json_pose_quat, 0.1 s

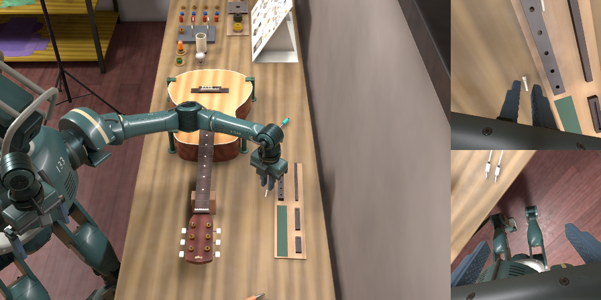R 324 -139 1152, 0 0 -100, 0 -100 0, 110. L 487 528 843, -1 0 -100, 100 -3 -1, 17. Base. Camera 1122 -474 2132, -45 56 -69, 79 61 -2
{"right": {"position": [0.324, -0.139, 1.152], "rotation": [0.001, -1.000, 0.000, 0.000], "gripper": 0.110}, "left": {"position": [0.487, 0.528, 0.843], "rotation": [0.005, -0.716, -0.698, 0.003], "gripper": 0.017}, "base": [0.000, 0.000, 0.000]}

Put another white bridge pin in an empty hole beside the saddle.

{"left": {"position": [0.485, 0.529, 0.838], "rotation": [0.007, -0.577, -0.817, 0.000]}}
